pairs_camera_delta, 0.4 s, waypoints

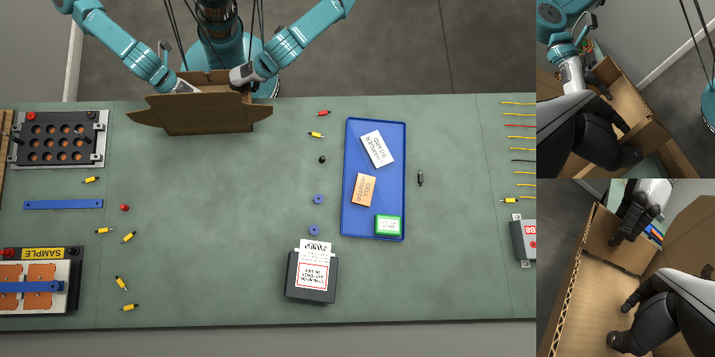R -198 -197 1070, 0 25 97, 90 43 -11, 19, tips 15 23 124, 15 71 125, 7 44 74. L -58 -249 1046, 7 24 97, 99 -11 -4, 13, tips 15 -30 125, 15 -72 125, 6 -44 74. Base. Camera 1007, 0 -24 -97

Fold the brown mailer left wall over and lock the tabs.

R: position x=-1 y=+0 z=+11 rotation rx=+0.5 ry=-0.1 rz=+0.2 grip=-4 thumb thumb_x=+6 thumb_y=+3 thumb_z=+1 index index_x=+0 index_y=-1 index_z=+1 middle middle_x=+0 middle_y=+0 middle_z=+0 | L: position x=+4 y=+0 z=+1 rotation rx=+0.1 ry=+0.0 rz=+0.0 grip=-13 thumb thumb_x=+1 thumb_y=-8 thumb_z=-3 index index_x=+1 index_y=+12 index_z=-2 middle middle_x=+0 middle_y=+0 middle_z=-3 | base forward=+0 left=+0 turn_left=+0.0
